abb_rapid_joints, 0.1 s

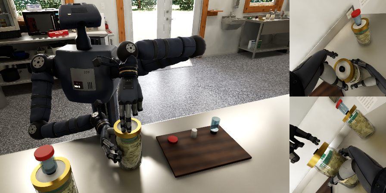R joints 41 -4 -83 102 -37 -58 160, 427 279 91, 25 97 0, 97 -25 0, 96, tips 15 -12 123, 21 105 124, 4 106 126, -12 107 122, -28 104 102. L joints -21 113 47 130 88 -79 69, 431 288 206, -1 0 -100, -98 -20 1, 96, tips 15 12 123, 24 -106 124, 6 -106 125, -10 -40 66, -21 -39 60. Torso joints 647. Camera 937 420 568, -87 -12 -48, -13 99 -2
T_ROB_R: MoveAbsJ [41.4,-3.6,-82.7,101.9,-36.8,-58.3,160.4], vmax, fine, tool0;
T_ROB_R: g_MoveTo 96.0;
T_ROB_R: Set_thumb [14.9,-12.2,123.0];
T_ROB_R: Set_index [21.1,105.4,124.3];
T_ROB_R: Set_middle [4.0,106.2,125.5];
T_ROB_R: Set_ring [-12.3,106.8,121.6];
T_ROB_R: Set_little [-28.2,104.5,102.2];
T_ROB_L: MoveAbsJ [-21.5,112.9,47.1,130.4,87.6,-78.8,68.8], vmax, fine, tool0;
T_ROB_L: g_MoveTo 96.0;
T_ROB_L: Set_thumb [15.3,11.8,123.0];
T_ROB_L: Set_index [23.9,-105.8,124.3];
T_ROB_L: Set_middle [6.4,-106.2,125.3];
T_ROB_L: Set_ring [-10.3,-40.3,65.7];
T_ROB_L: Set_little [-21.3,-39.3,59.5];
Set_torso [647.1];

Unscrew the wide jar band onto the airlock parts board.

T_ROB_R: MoveAbsJ [41.3,-3.6,-82.7,101.9,-36.9,-58.2,160.5], vmax, fine, tool0;
T_ROB_R: Set_thumb [14.9,-11.5,123.3];
T_ROB_R: Set_index [20.6,104.9,124.3];
T_ROB_R: Set_middle [3.5,106.2,125.5];
T_ROB_R: Set_ring [-12.2,106.6,121.7];
T_ROB_R: Set_little [-27.7,104.9,101.7];
T_ROB_L: MoveAbsJ [-23.0,104.8,48.9,127.0,94.8,-71.1,37.4], vmax, fine, tool0;
T_ROB_L: Set_thumb [15.4,11.9,123.0];
T_ROB_L: Set_index [23.9,-105.8,124.4];
T_ROB_L: Set_middle [6.4,-106.4,125.2];
T_ROB_L: Set_ring [-10.4,-40.4,65.4];
T_ROB_L: Set_little [-21.7,-39.3,59.0];
